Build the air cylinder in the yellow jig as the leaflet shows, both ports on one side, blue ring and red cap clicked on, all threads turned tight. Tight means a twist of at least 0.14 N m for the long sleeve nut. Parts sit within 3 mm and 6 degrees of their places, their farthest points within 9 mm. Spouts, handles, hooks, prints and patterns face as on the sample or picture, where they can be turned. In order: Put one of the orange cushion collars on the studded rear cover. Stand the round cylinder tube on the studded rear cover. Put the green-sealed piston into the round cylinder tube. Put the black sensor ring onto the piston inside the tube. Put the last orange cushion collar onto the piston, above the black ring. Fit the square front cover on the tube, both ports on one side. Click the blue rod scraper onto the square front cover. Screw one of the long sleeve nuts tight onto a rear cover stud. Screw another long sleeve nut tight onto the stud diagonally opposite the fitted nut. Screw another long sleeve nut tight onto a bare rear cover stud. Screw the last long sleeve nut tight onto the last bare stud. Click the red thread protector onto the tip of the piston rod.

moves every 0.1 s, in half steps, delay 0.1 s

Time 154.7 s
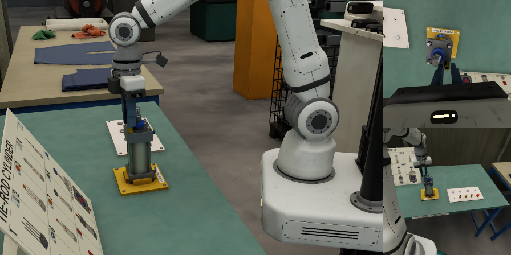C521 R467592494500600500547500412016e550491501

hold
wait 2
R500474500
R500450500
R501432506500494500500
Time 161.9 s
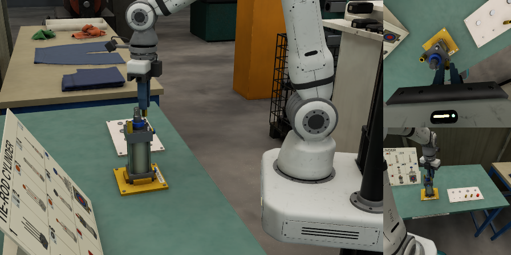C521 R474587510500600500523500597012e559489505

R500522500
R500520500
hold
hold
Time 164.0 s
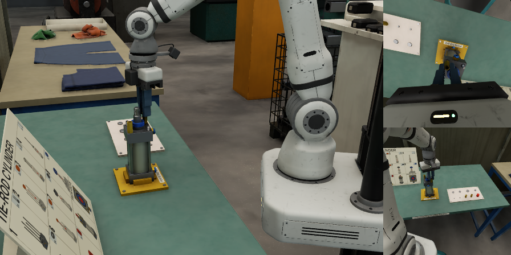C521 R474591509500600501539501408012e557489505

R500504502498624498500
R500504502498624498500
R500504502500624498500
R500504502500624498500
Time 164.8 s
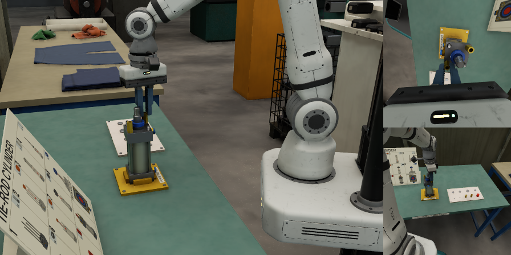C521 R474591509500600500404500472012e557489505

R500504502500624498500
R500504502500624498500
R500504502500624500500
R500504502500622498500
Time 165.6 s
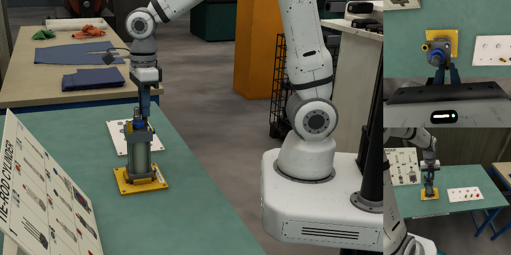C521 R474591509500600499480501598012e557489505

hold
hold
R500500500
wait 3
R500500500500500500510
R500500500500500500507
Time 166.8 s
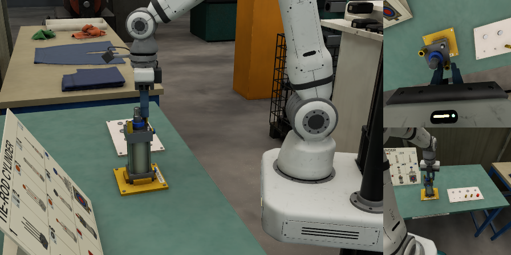C521 R474591509500600499486501599019e557489505

R500478502500420500500
R500480502500390500500
R502490500500382502500
R500498500500382502500
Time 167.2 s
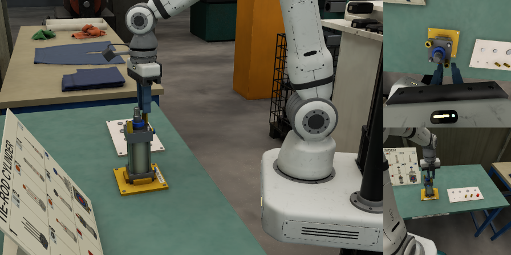C521 R474588509500600499436501577019e559489505

R500500500500380500500
R500500500502380500500
R500500500500382500500
R502498500500382502500
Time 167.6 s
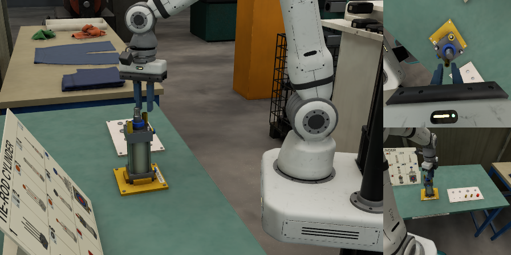C521 R474588509501600500400501505019e558489505

R500500500500382502500
R500500500500380502500
R500500500500380500500
R500500500500382500500
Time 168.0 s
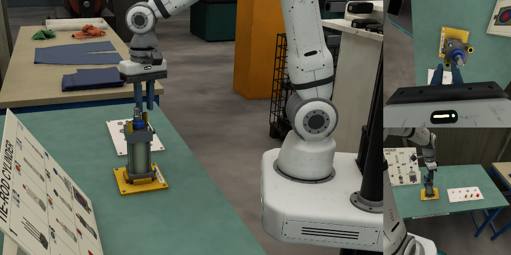C521 R474588509500600500428500430019e559489505

R500500500502382500500
R500500500500382502500
R500498500500380502500
R500498500500380500500
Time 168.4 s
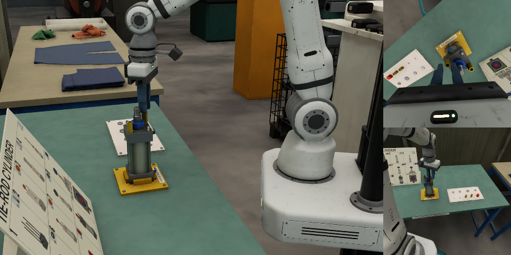C521 R474588509500600500512500401019e559489505

R500500500502380500500
R500500500500382502500
R500500500500382502500
R500498500500382502500
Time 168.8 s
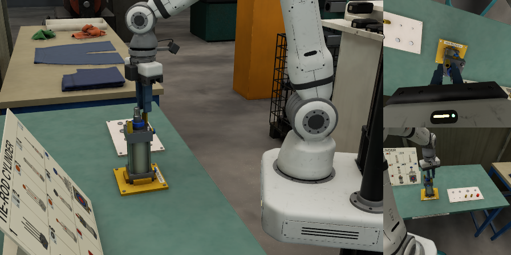C521 R474588509499600500575500433019e559489505

R500500500502380500500
R500500500500382500500
R500500500500382502500
R500500500500382502500
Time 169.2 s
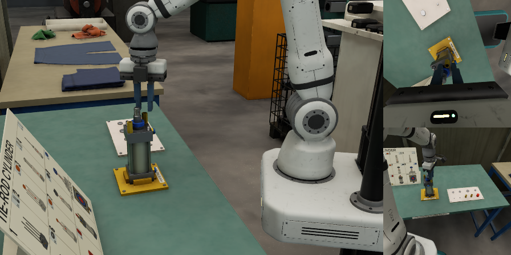C521 R474588509500600500600500509019e559489505

R500500500500380502500
R500510500500380500500
R500522500500384500500
R500522500500418502500
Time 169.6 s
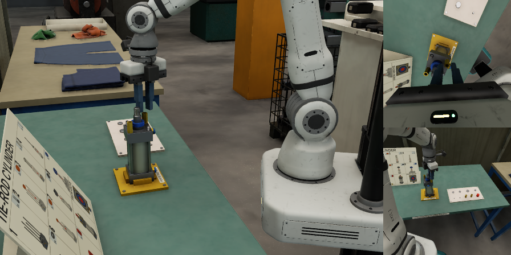C521 R474589509500600499561501579019e558489505

R500512500500462502500
hold
hold
R500498500500500500487
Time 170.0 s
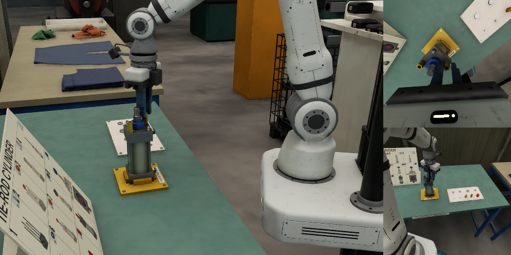C521 R474591509500600499538501593019e557489505

hold
hold
hold
R502500502500504500500
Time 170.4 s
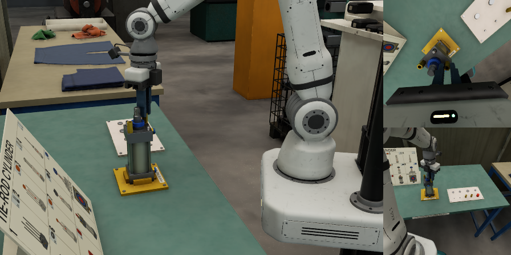C521 R474591509500600499538501593014e557489505

R502500502500538500500
R500500502500582498500
R500500502500610498500
R500500502500618498500
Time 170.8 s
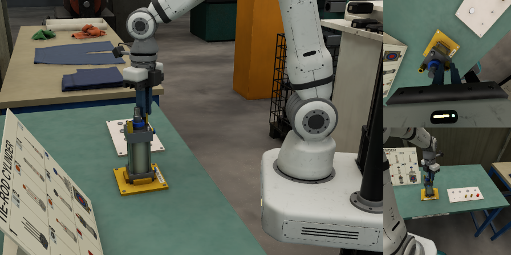C521 R474591509500600499567501574014e557489505

R500500502500620500500
R500500502500620498500
R500500502500620498500
R500500502500620498500
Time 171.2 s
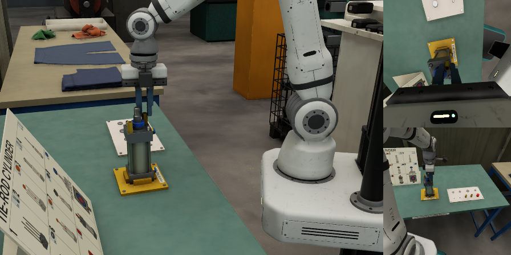C521 R474591509499600500600501501014e557489505

R500500500500620498500
R500500500500620498500
R500500502500620498500
R500500502500618498500
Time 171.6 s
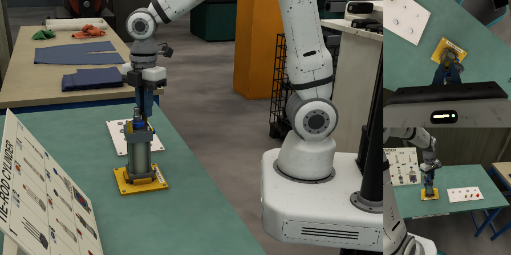C521 R474591509500600500568500427014e557489505

R500500502500618498500
R500500502500620500500
R500500500500620500500
R500500502500620500500
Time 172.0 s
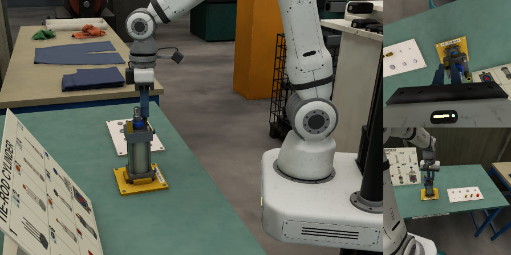C521 R474591509500600501493501400014e557489505

R500500502500618498500
R500500502498620498500
R500500502500620498500
R500500502500620500500
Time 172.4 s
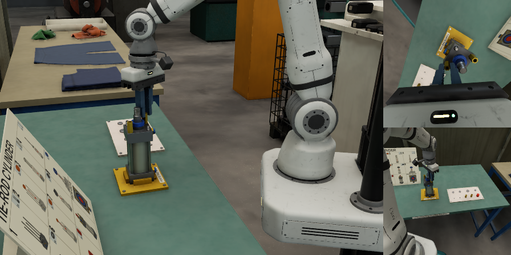C521 R474591509501600500416501446014e557489505

R500500502500618500500
R500500502500618500500
R500500502500620498500
R500500502500620498500
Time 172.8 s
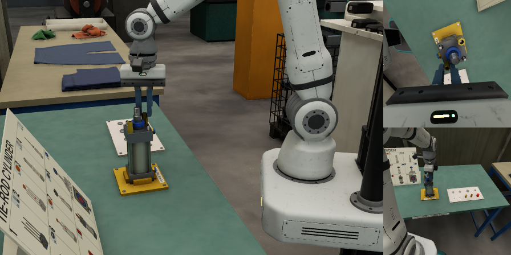C521 R474591509500600500401500515014e557489505

R502500502500620498500
R502500502500618500500
R502500502500618500500
R502500502500616498500
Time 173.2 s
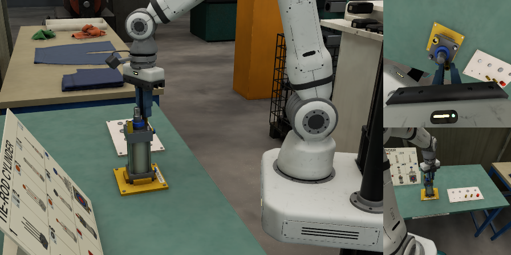C521 R474592509500600500452500588014e557489505

R500500502500582498500
R502500502500538498500
hold
hold
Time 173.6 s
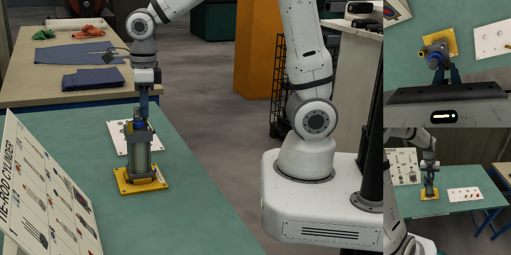C521 R474592509500600500488500599014e557489505

R502500502500500500510
R502500502500500500505
hold
hold
R500498500500496500500
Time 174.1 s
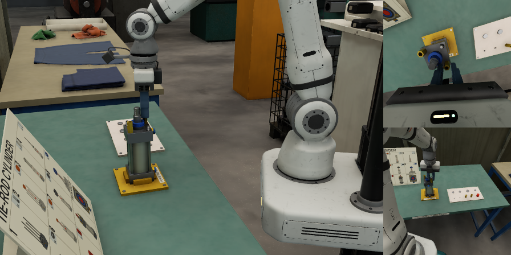C521 R474592510500600500488500599019e557489505

R500488500500462500500
R500476500500418500500
R500476500500390500500
R500488500500382500500
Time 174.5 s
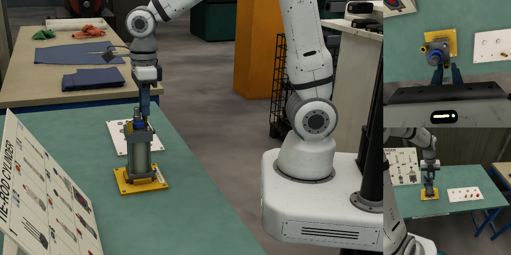C521 R474589510500600500454500589019e558489505

R500498500500382500500
R500502500500382502500
R502500500500380502500
R502500500500380500500
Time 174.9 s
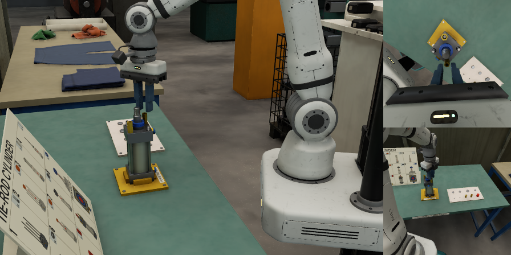C521 R474588510500600500404500527019e559489505

R500500500500382500500
R498500500500382500500
R500500500500382502500
R500500500500380502500
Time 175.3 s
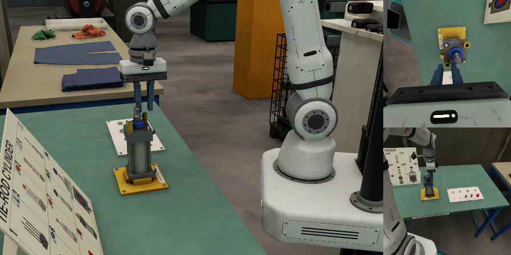C521 R474588510501600500415501448019e558489505

R500500500500380502500
R500498500502382500500
R500500500502382500500
R500500500500382500500
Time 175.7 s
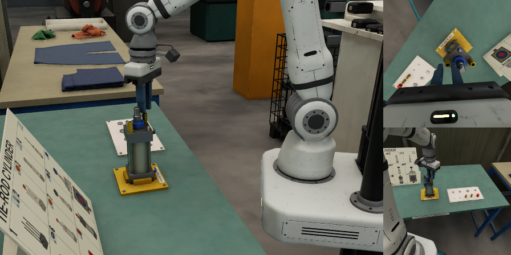C521 R474588510500600501480501402019e559489505

R500500500500380500500
R500498500500380502500
R500498500500382502500
R500500500500382502500
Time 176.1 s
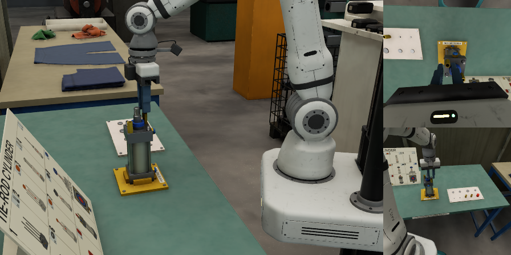C521 R474588509500600500559501419019e559489505

R500500500500382500500
R500500500500380500500
R500500500500380502500
R500500500500382502500
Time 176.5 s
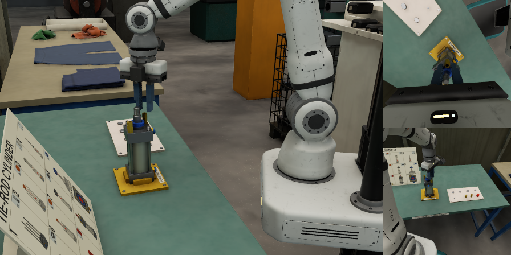C521 R474588509500600500599500488019e559489505

R502500500500382502500
R500500500502382502500
R500510500502380502500
R500522500500384500500
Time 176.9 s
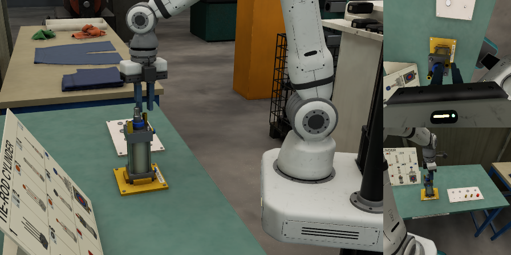C521 R474588510499600500577501564019e559489505

R500524500500418500500
R500512500500462500500
hold
hold
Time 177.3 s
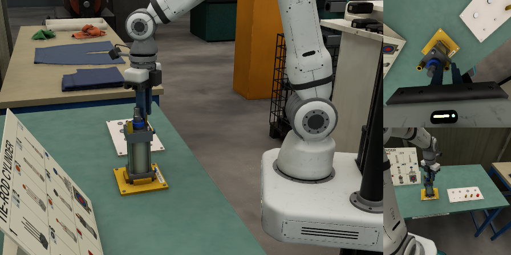C521 R474592509500600500539500592019e557489505

hold
R500500500500500500488
hold
hold
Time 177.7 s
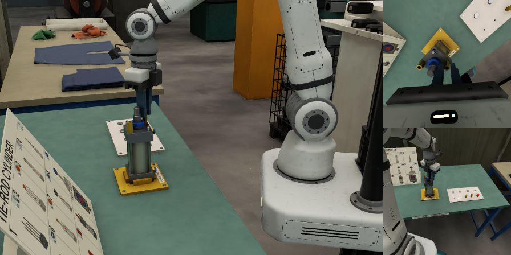C521 R474592509500600500539500592012e557489505

hold
R500500502500518500500
R500500502500560500500
R500500502500598500500
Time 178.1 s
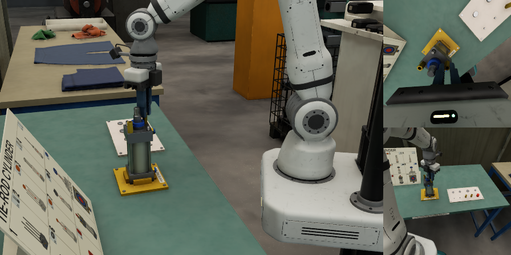C521 R474592509500600500553500585012e557489505

R500500502500616500500
R500500502500620498500
R500500502500620498500
R500500502500620498500
